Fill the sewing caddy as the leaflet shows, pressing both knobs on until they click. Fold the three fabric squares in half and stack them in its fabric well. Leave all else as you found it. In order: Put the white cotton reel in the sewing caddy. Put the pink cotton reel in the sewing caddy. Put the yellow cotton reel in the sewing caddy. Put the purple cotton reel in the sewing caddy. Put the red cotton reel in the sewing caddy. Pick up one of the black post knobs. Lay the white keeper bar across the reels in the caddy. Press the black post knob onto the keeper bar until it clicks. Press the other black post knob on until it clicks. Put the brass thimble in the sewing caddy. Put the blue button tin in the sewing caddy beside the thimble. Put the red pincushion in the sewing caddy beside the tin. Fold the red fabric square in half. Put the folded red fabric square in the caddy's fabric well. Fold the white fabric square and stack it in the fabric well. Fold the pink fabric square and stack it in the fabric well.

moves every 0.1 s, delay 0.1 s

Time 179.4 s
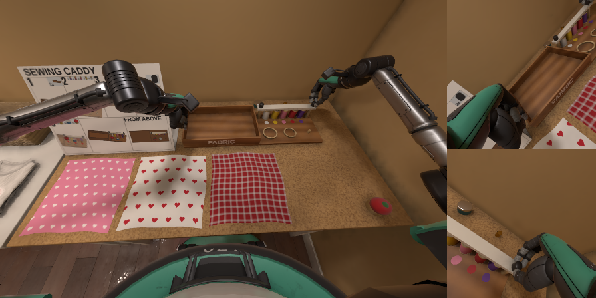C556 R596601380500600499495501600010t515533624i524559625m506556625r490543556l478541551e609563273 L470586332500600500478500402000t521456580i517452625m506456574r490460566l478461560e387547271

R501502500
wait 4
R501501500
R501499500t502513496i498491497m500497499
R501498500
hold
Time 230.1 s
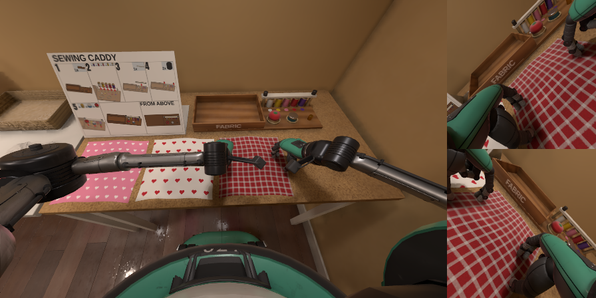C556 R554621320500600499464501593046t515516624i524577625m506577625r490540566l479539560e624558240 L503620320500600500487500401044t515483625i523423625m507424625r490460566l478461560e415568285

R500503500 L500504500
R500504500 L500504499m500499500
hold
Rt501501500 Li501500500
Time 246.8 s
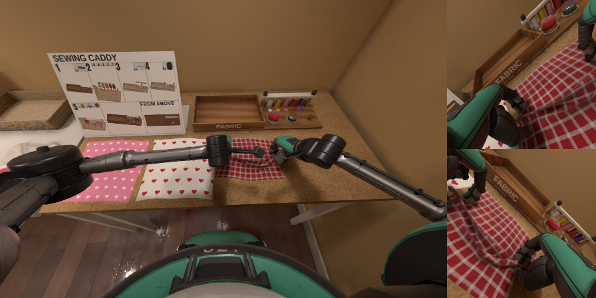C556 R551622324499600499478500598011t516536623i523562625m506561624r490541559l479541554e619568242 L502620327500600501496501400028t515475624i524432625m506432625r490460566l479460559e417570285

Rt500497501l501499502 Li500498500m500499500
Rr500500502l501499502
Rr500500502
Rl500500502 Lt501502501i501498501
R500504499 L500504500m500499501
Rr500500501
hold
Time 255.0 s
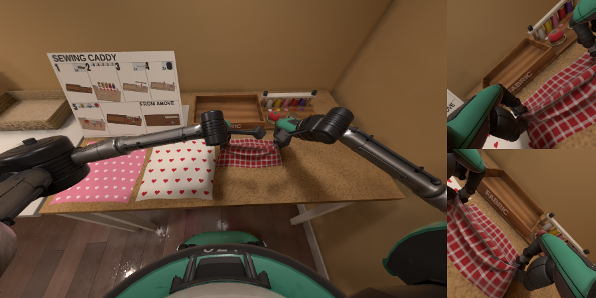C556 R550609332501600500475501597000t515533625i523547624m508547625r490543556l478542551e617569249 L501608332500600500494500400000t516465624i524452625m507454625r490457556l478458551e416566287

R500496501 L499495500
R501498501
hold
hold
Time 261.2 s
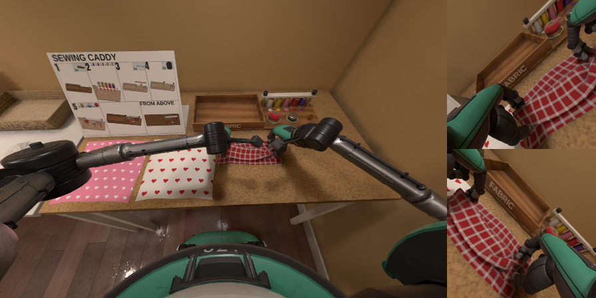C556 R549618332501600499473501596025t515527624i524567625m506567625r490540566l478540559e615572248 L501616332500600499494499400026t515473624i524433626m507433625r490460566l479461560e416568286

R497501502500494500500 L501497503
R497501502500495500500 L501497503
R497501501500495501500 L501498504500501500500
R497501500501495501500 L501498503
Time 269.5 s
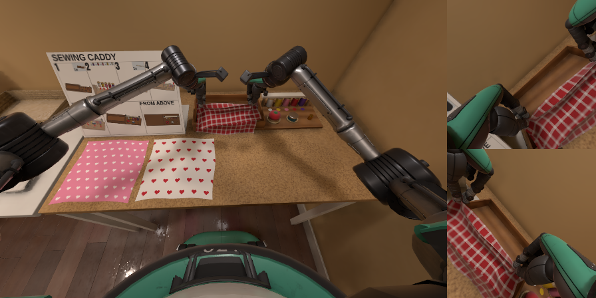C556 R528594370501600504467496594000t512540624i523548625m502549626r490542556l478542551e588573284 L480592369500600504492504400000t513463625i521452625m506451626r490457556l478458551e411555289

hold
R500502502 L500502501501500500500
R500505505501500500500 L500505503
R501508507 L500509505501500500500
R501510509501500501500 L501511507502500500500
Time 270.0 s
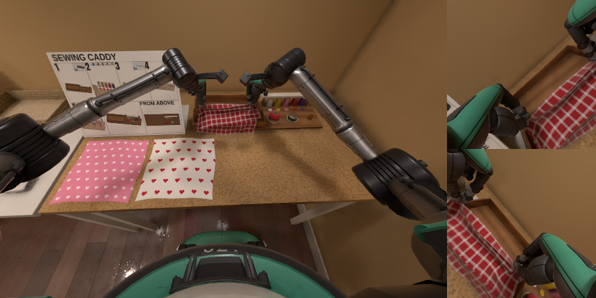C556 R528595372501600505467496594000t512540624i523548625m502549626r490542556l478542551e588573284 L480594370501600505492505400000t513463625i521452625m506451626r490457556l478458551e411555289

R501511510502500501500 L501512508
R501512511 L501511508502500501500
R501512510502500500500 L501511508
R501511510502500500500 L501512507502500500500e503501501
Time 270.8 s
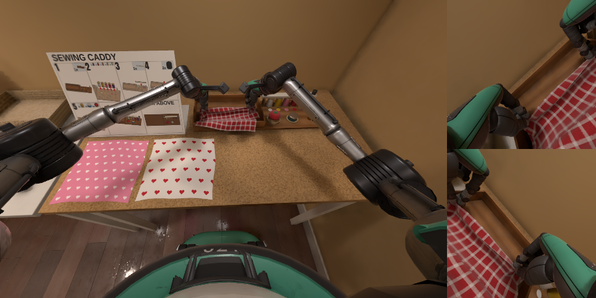C556 R528606381500600508467492594000t512540624i523548625m502549626r490542556l478542551e584575285 L481604377500600510492510401000t513463625i521452625m506451626r490457556l478458551e415558290

R501513507 L501513505
R500514506 L501513504
R500514506 L500514504
R500513506 L500513504
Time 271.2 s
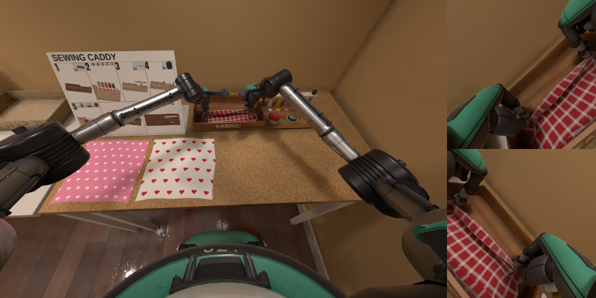C556 R528612384500600509467491594000t512540624i523548625m502549626r490542556l478542551e582576285 L481610379500600510492510401000t513463625i521452625m506451626r490457556l478458551e417560290

R501511505 L500510503
R500508504 L500507502
R500504502 L500505501
hold
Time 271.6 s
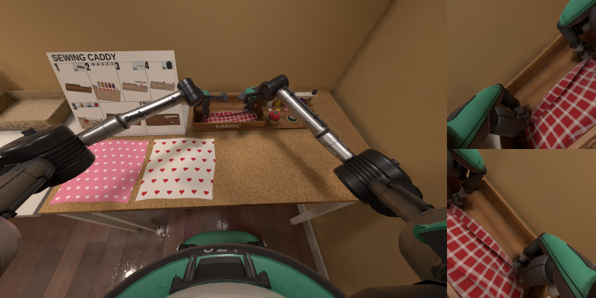C556 R529616386500600509467491594000t512540624i523548625m502549626r490542556l478542551e580576286 L481614381500599510492510401000t513463625i521452625m506451626r490457556l478458551e419562290

hold
hold
R500499502501500500500 L499501502501500500500
R499498504502500500500 L498500504502500500500
R498498507503500500500 L497499507503500500500
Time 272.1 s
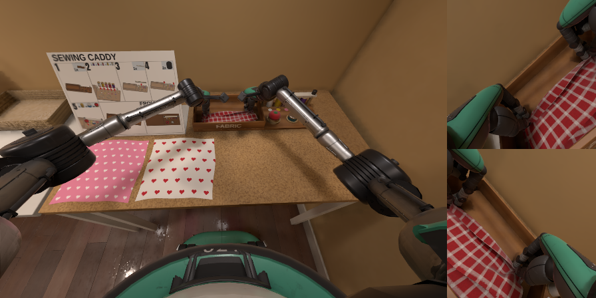C556 R529616386500599510467490594000t512540624i523548625m502549626r490542556l478542551e580576286 L481614381500599511492511401000t513463625i521452625m506451626r490457556l478458551e419562290

R498498509503500500500 L497498509503500500500
R498498510503500500500 L498498511503500500500
R498498510503500501500 L498498511503500500500
R498499509503500501500 L498499510
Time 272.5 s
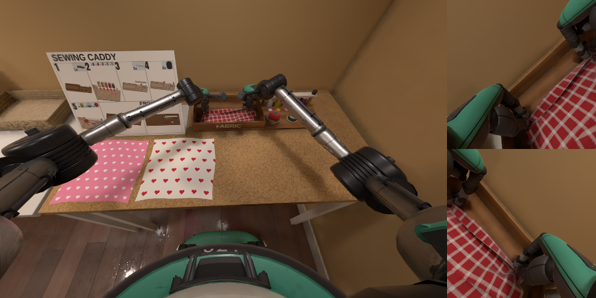C556 R528615390500599514467486593000t512540624i523548625m502549626r490542556l478542551e578576287 L480613385500599515492515401000t513463625i521452625m506451626r490457556l478458551e420562291

R498499510504500500500 L498499510502500500500
R499499510 L498499511503500500500
R499499509503500500500 L497499511
R499499508503500500500 L498500509502500500500
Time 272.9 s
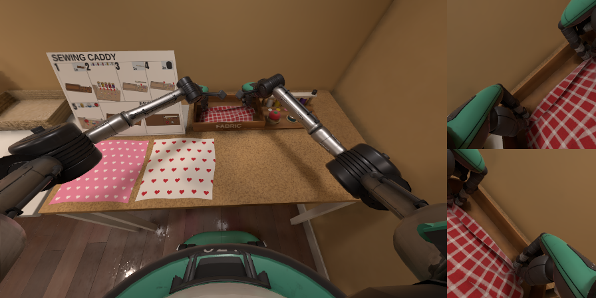C556 R527615395499598518467482593000t512540624i523548625m502549626r490542556l478542551e576575289 L479613390500598518492518402000t513463625i521452625m506451626r490457556l478458551e422562291

R499500506 L499500506
R500500503501500500500
L499499501
hold
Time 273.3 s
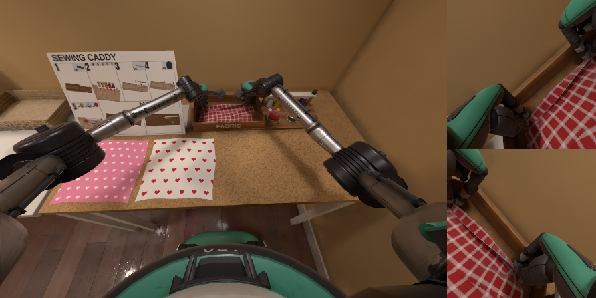C556 R526615397499598521467480592000t512540624i523548625m502549626r490542556l478542551e574575290 L479613392500598520492520402000t513463625i521452625m506451626r490457556l478458551e424562292

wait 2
R500496498499500500500 L500499499499500500500
R500493495497500500500 L500497498498500500500
R500489493495500499500 L500495497497500500500
R500487491494500499500 L500494496496500500500
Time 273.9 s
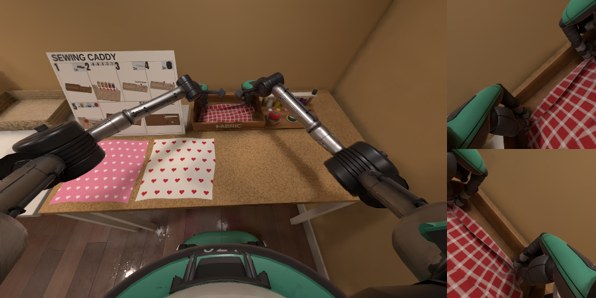C556 R526614396499598519467482593000t512540624i523548625m502549626r490542556l478542551e575574289 L479613392500598518492518402000t513463625i521452625m506451626r490457556l478458551e424561292

R499487489494500500500 L500494496495500500500e500492503
R499488488494499500500 L500494496494500500500
R499489488493499500500 L500494496495500500500
R500490487493500499500 L500495495495500500500
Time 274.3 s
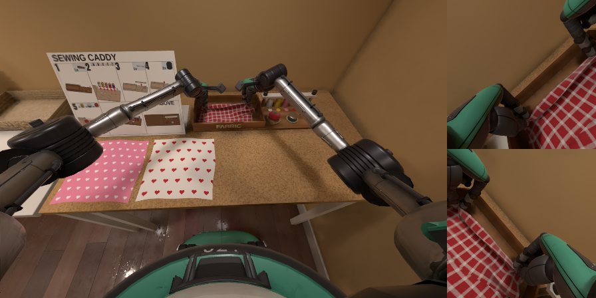C556 R526609391500599511467490594000t512540624i523548625m502549626r490542556l478542551e576573290 L479611390500599511492511401000t513463625i521452625m506451626r490457556l478458551e424559293

R500490486494500499500 L500496495495500500500
R500491485494500500500e507496500 L500495495495500500500
R500493485494500500500 L500495495495500500500
R500494485494500500500 L501495495495500500500
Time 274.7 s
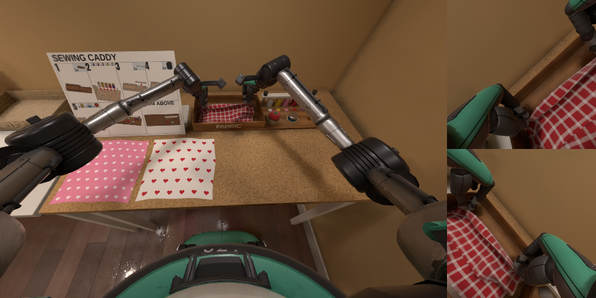C556 R526605385500600502467499594000t512540624i523548625m502549626r490542556l478542551e578571290 L479609388500600504492504400000t513463625i521452625m506451626r490457556l478458551e424557294

R499495485495500500500 L500496495495500500500
R499496484496500500500 L500496494495500500500
R500497483496500500500 L501497493495500500500
R500498483496500500500 L501497492495500500500
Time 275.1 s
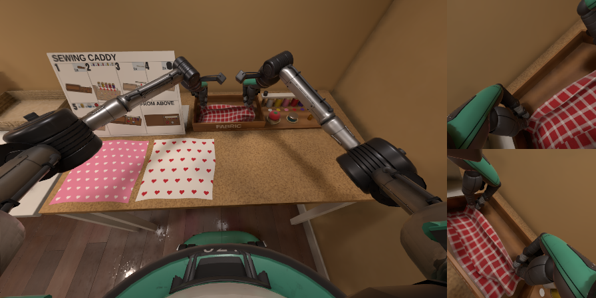C556 R526603378500600495467505594000t512540624i523548625m502549626r490542556l478542551e580571289 L479607386501600497492497400000t513463625i521452625m506451626r490457556l478458551e425556295

R500499487496500500500 L500498493496500500500
R500499491 L500498496497500500500
R500499495 L500499498
hold
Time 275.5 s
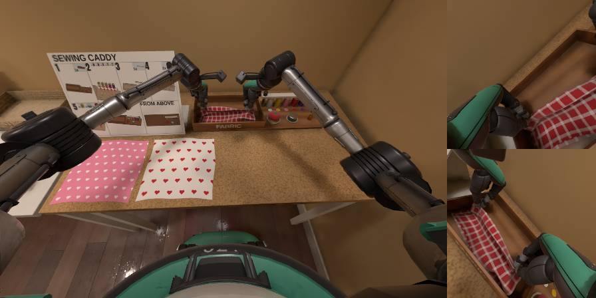C556 R526602372500599490467510594000t512540624i523548625m502549626r490542556l478542551e582572288 L479606383501600491492491401000t513463625i521452625m506451626r490457556l478458551e425556295

hold
R500500500
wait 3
R500502500 L500501500
R500506501 L500502501
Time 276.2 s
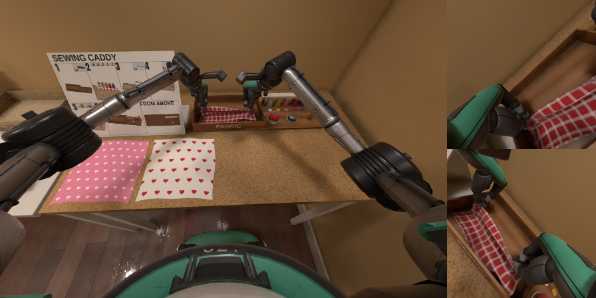C556 R526603372500599490467510594000t512540624i523548625m502549626r490542556l478542551e583573288 L479606382501600490492490401000t513463625i521452625m506451626r490457556l478458551e425556295

R500510502 L499504501501500500500
R500512503501500499500 L499505502502500499500
R499512504 L499506502
R499511505501500500500 L500506502502501500500
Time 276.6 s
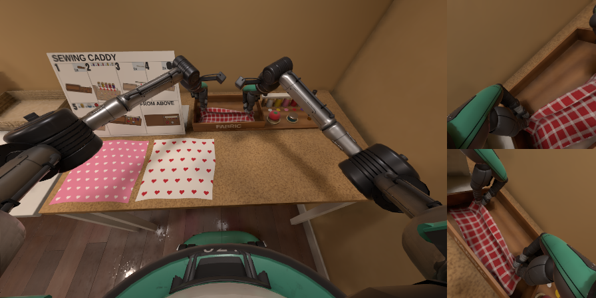C556 R526607373501600490467509594000t512540624i523548625m502549626r490542556l478542551e582573287 L479608383501600492492492401000t513463625i521452625m506451626r490457556l478458551e425556295

R500510506502500500500 L500506502
R500510508 L499505503502500500500
R500509509502500500500 L500504504502500500500
R500507510503500500500 L500505504502500500500
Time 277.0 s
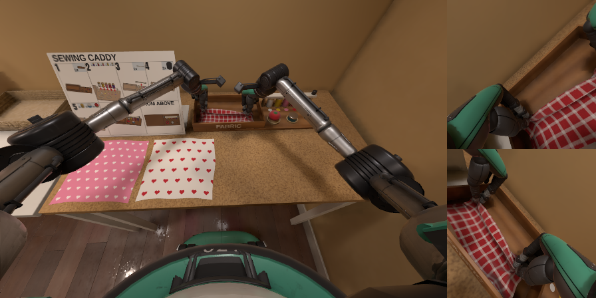C556 R526612376501600492467508594000t512540624i523548625m502549626r490542556l478542551e580574288 L479611385501600495492495400000t513463625i521452625m506451626r490457556l478458551e425558294

R500506511503500500500 L500504504503500500500
R501505512 L499504504
R500505512502500500500 L499504505503500500500
R500505512502500500500 L499504505503500500500
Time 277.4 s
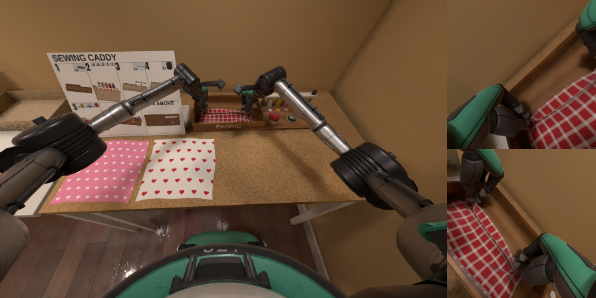C556 R526614381501600495467505594000t512540624i523548625m502549626r490542556l478542551e578574289 L479613387501600498492498400000t513463625i521452625m506451626r490457556l478458551e426558294

R500504512502500500500 L499503505503500500500
R500503512502500500500 L499502505503500500500
R501502510502500500500 L500502504
R501502507 L500502503501499500500
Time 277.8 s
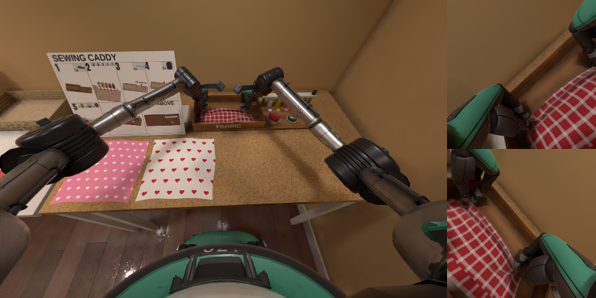C556 R526616387501600498467503594000t512540624i523548625m502549626r490542556l478542551e574573291 L479614389501600502492502400000t513463625i521452625m506451626r490457556l478458551e426559294

R500501504
R500500501501500500500 L500500500501500500500
hold
hold
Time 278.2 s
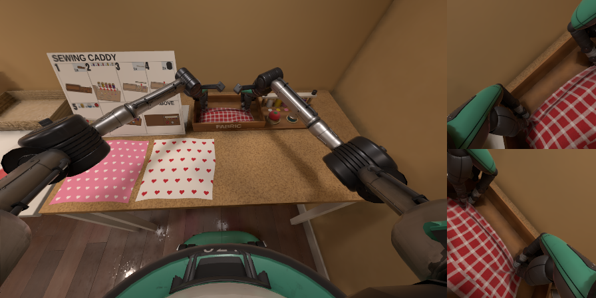C556 R526617388501600499467501594000t512540624i523548625m502549626r490542556l478542551e573572291 L479614390501600503492503400000t513463625i521452625m506451626r490457556l478458551e427559294

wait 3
R500501500
R500502500
R500502500
R500502500
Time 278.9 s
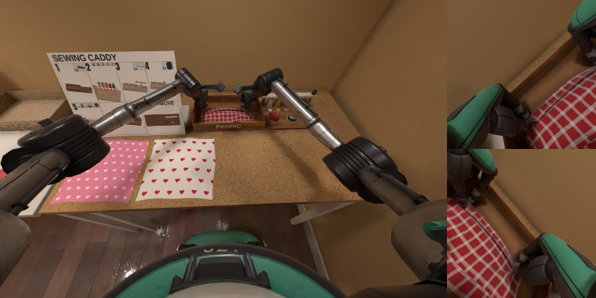C556 R526617388501600499467501594000t512540624i523548625m502549626r490542556l478542551e573573291 L479614390501600503492503400000t513463625i521452625m506451626r490457556l478458551e427560294

R500502500
R500502499
hold
hold
R501502500
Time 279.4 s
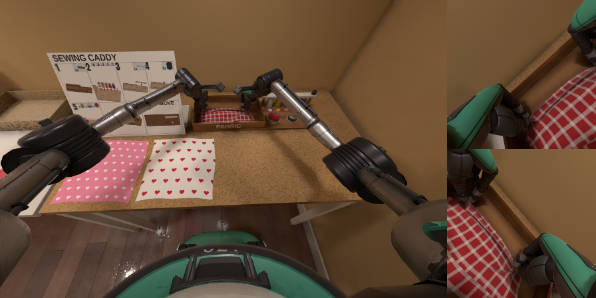C556 R526617388501600499467501594000t512540624i523548625m502549626r490542556l478542551e573573291 L479614390501600503492503400000t513463625i521452625m506451626r490457556l478458551e427560294

Rt505518493i499493497m504492495r500500501l500500501
R500501500t504500498i502511502m504504498r500500503
Rt503481500i502522502m502520500r500498508l501498505
Rt501475500i500526500m501522499r500499505l501498507
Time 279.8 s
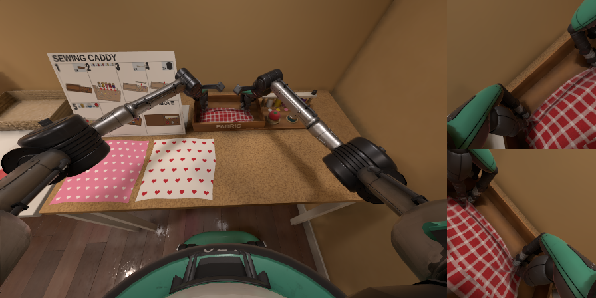C556 R526617388501600499467501594000t514540623i524552626m506553625r490542558l478541552e573573291 L479614390501600503492503400000t513463625i521452625m506451626r490457556l478458551e427560294

Rt500473500i499522499m501522500
Rt500488500i498521498r500500502l500499504
Rt500497500i498515498l500500502
Ri499511498r500500502
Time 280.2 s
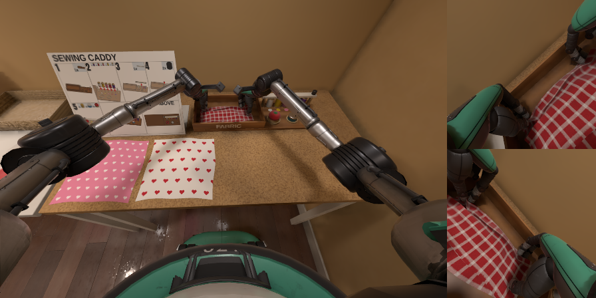C556 R526618388501600499467501594049t515514624i523579624m507577625r490541564l479539559e573573291 L479614390501600503492503400000t513463625i521452625m506451626r490457556l478458551e427560294

Ri500503499r500500502
Rt500501500i501494501
R499501500t500507500i501495502m500498500
Rt501514498i501493501m500495499r500500498l501500498
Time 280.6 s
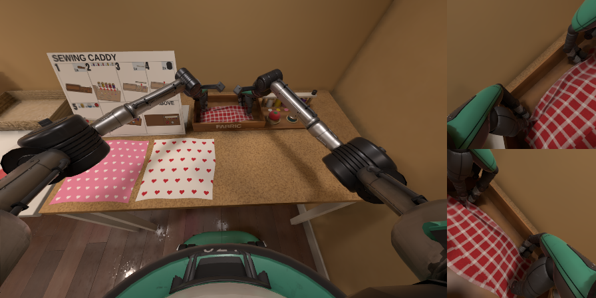C556 R526618388501600499467501594050t515515624i523583624m507577625r490541566l478539560e573573291 L479614390501600503492503400000t513463625i521452625m506451626r490457556l478458551e427560294

R499502499t502520496i500492500m499492498r500500497
Rt501516497i500492500m499493499l501500497
R499502500t500506500m500496500r500500497
Rt499498502i500498501r500500497l501500497
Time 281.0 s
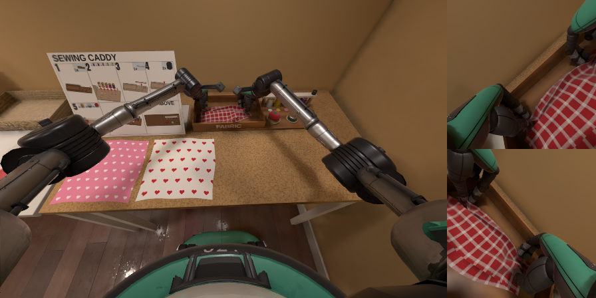C556 R525618388501600499467501594023t516534621i523575625m506570623r490541563l479539557e573573291 L479614390501600503492503400000t513463625i521452625m506451626r490457556l478458551e427560294

Rt499496502m500499501
R499502499t500497501i500499500m500499501r500500497l500500498
R499503499t500498501r500501498l500501499
Rt500498501m500499500r500501500
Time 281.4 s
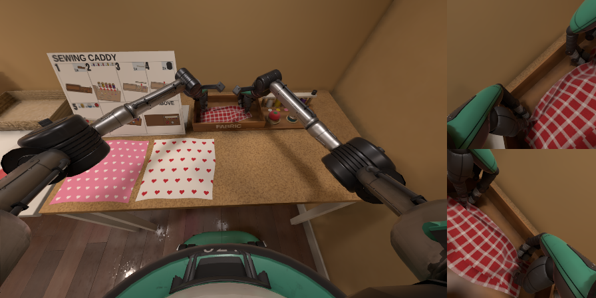C556 R525618389501600500467500594025t515531623i523573625m506568625r490540560l479540554e573573291 L479614390501600503492503400000t513463625i521452625m506451626r490457556l478458551e427560294

Rr500501502l500500501
R499502499t500497500r500500503l500500502
Rt500497501l500499502
R499502499r500499502l500499502
R499502499t500497501
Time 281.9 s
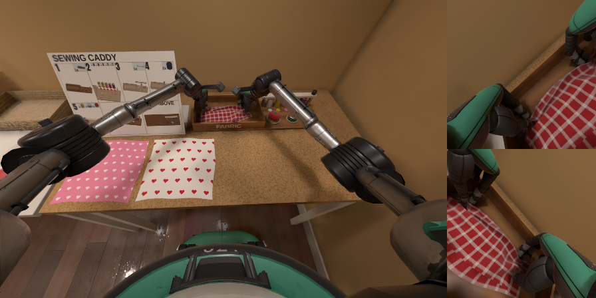C556 R525618388501600499467501594025t515530624i523573625m506568625r490541562l479540556e573573291 L479614390501600503492503400000t513463625i521452625m506451626r490457556l478458551e427560294

Rr500500502l500500501
Rm500500501
Rl501500501
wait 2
R500497500501500500500
R500494500502500501500
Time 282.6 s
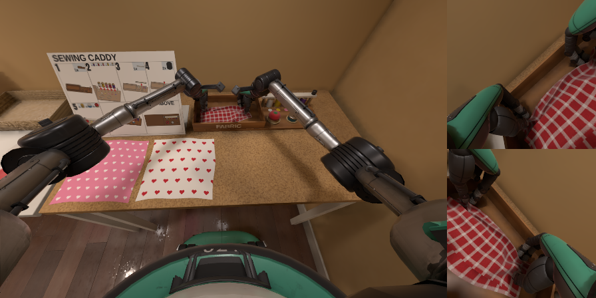C556 R524618388501600499467501594026t514530624i523573625m506567625r490541564l479539558e572573292 L479614390501600503492503400000t513463625i521452625m506451626r490457556l478458551e427560294

R501489501503500501500
R502484501503500501500r500500501
R502481502503500500500t500495500i501498501m500503500r500500502l500500502
R502481503503500500500t500489500i501504501m500509500
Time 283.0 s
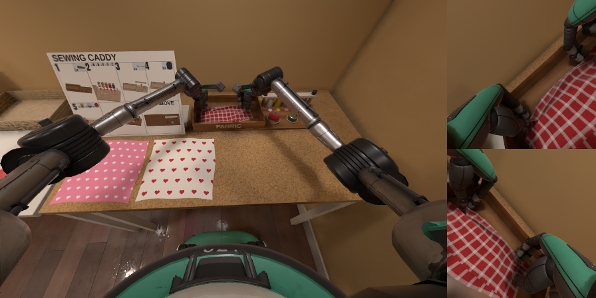C556 R525614389500600503467497594028t515528624i523573625m506568625r490541565l479539558e574573291 L479614390501600503492503400000t513463625i521452625m506451626r490457556l478458551e427559294

R502481503503500500500t500489500i500505500m500510500l500500501
R501482503503500500500
R501485502502500500500
R501489501i500501500
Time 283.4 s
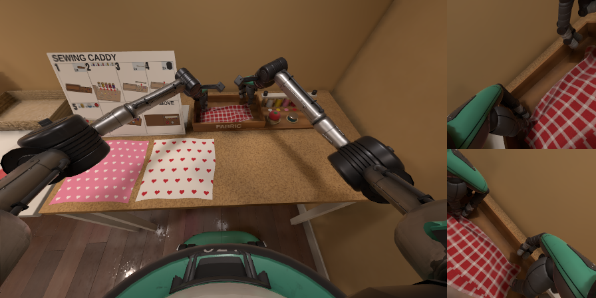C556 R525606390500600508467493594045t515517624i524577625m506577626r490541566l479539560e576571291 L479614390501600503492503400000t513463625i521452625m506451626r490457556l478458551e427560294

R500494501501500500500
hold
hold
hold
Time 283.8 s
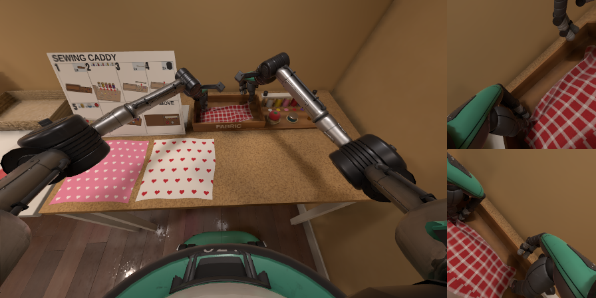C556 R526603391500600509467491594047t515516624i523578625m506578626r490541566l479539560e576571292 L479614390501600503492503400000t513463625i521452625m506451626r490457556l478458551e427560294

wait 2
L500499501501500500500
L500499502503500500500
L499500503505500501500
L499500504506500501500
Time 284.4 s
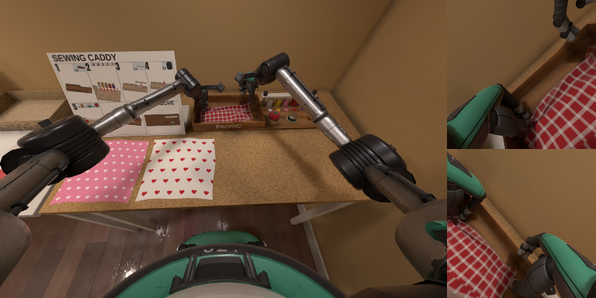C556 R526603391500600509467491594047t515516624i523578625m506578626r490541566l479539560e576571292 L479614391501600506492506400000t513463625i521452625m506451626r490457556l478458551e427560294

L499499504507500500500
L500499504507500500500
L500500505507500500500
L500500505507500501500
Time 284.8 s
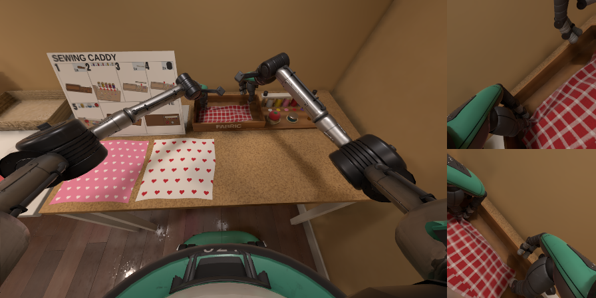C556 R526603391500600509467491594047t515516624i523578625m506578626r490541566l479539560e576571292 L478614393500599516492516402000t513463625i521452625m506451626r490457556l478458551e425561293

L500499504507500501500
L500499504507500500500
L500500504506500500500
L500500503505500500500
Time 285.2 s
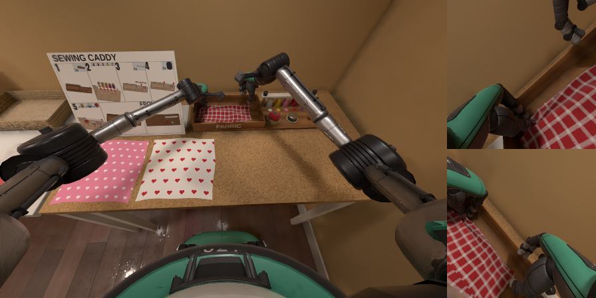C556 R526603391500600509467491594047t515516624i523578625m506578626r490541566l479539560e576571292 L478614395500597526492526404000t513463625i521452625m506451626r490457556l478458551e425563292

hold
hold
L499500500501500500500
hold
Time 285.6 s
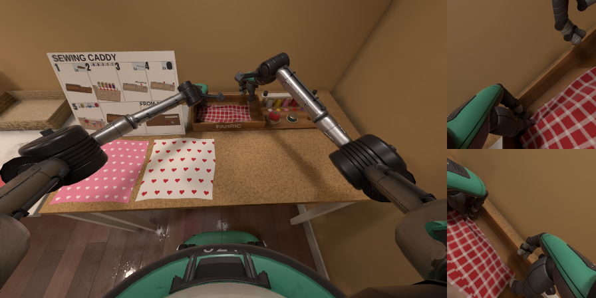C556 R526603391500600509467491594047t515516624i523578625m506578626r490541566l479539560e576571292 L478614396499596529492529405000t513463625i521452625m506451626r490457556l478458551e425564291

hold
L500499500
L501499499
L502500499
L502501498499500500500
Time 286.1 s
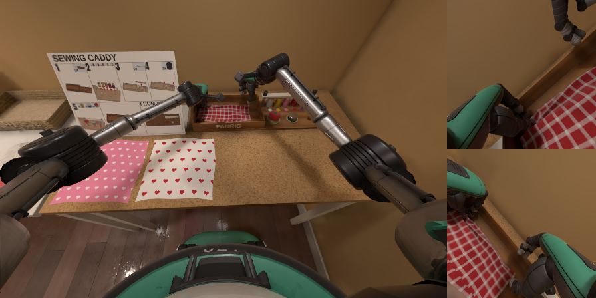C556 R526603391500600509467491594047t515516624i523578625m506578626r490541566l479539560e576571292 L478614396499596530492529405000t513463625i521452625m506451626r490457556l478458551e424564291

L503500497
L503500497499500500500
L503501497
L503500497499500500500
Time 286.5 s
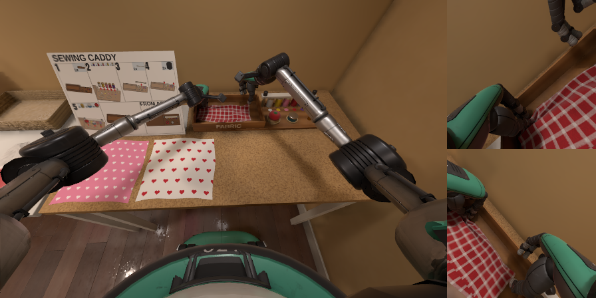C556 R526603391500600509467491594047t515516624i523578625m506578626r490541566l479539560e576571292 L479614395499596528492528404000t513463625i521452625m506451626r490457556l478458551e425564291

L503500498
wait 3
Lt504476491i499510496m499510494r500500501l500501501
Lt503488495i501500499m500500497r500502503l501502503
Lt502502498i502489500m500489499r500503508l501502506
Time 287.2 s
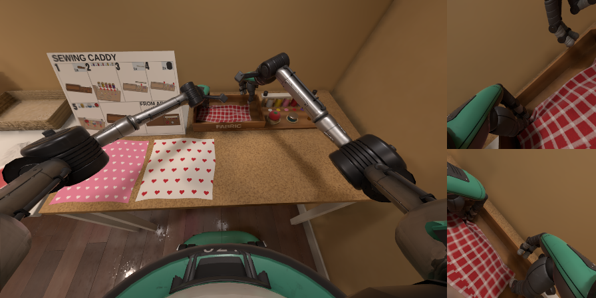C556 R526603391500600509467491594047t515516624i523578625m506578626r490541566l479539560e576571292 L480614394499596527492527404000t513463625i522452625m506451626r490457556l478458551e425564291

Lt501507499i501485500m499486499r500502505l501502507
Lt501510500i500490498m499487500
Lt500507501i500491500m500494500r500500502
Ll500500501
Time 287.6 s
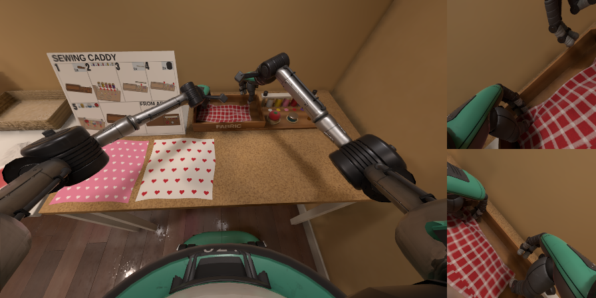C556 R526603391500600509467491594047t515516624i523578625m506578626r490541566l479539560e576571292 L480614394499596527492527404014t515468624i523440625m506438625r490459562l479461558e425564291

Li500498501r500500502
Lr500500502
Lr500500502
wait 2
R503497497 L500492499499500500500
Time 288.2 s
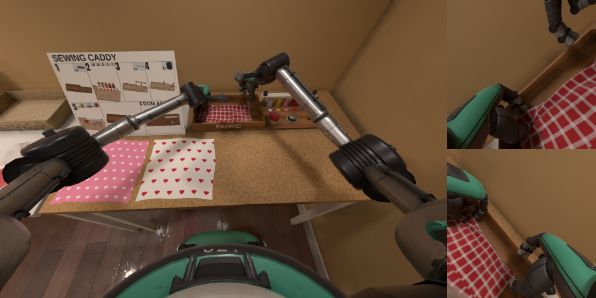C556 R526603391500600509467491594047t515516624i523578625m506578626r490541566l479539560e576571292 L480614394499596527492527404020t515471625i523436625m506436625r490460566l478461559e425564291

R505495494500499500500 L499485498498500500500
R506494488 L499477494497500500500
R505494482499500500500 L499474489495500500500e489486503
R504494479498500500500 L499475482493500500500
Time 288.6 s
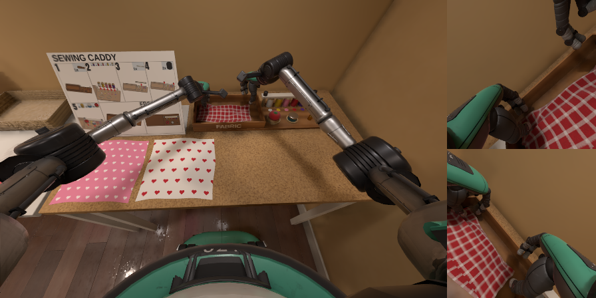C556 R527601388500600509466491594047t515516624i523578625m506578626r490541566l479539560e579571290 L480609393499597525492525403020t515471625i523436625m506436625r490460566l478461559e423562292

R504496479497500500500 L499478477492500500500
R503498479 L499484473492500500500
R502499479497500500500 L499489471493500500500
R503499479497500500500 L499494469493500500500
